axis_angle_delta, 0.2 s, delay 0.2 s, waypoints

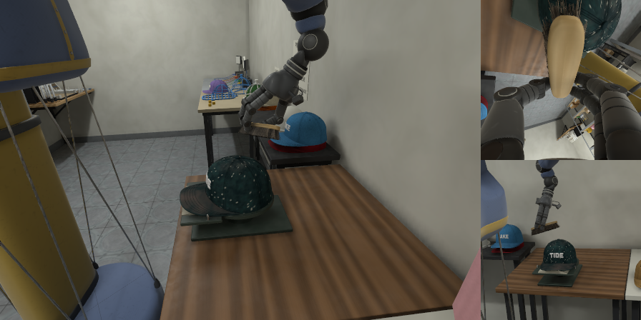R 709 18 237, -57 6 -82, -71 -53 46, 31, tips 0 -27 176, 15 27 178, -15 27 178. Base. Camera 723 -715 469, -7 90 -42, 100 7 -3

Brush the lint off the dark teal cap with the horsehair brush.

position: 1.3 -1.7 -0.9; rotation: -0.59 0.08 -0.80 19.4; gripper: 1.7; thumb: 0.0 2.7 -1.1; index: 0.0 -2.4 -0.9; middle: 0.0 -2.4 -0.9
base: 0.0 0.0 0.0
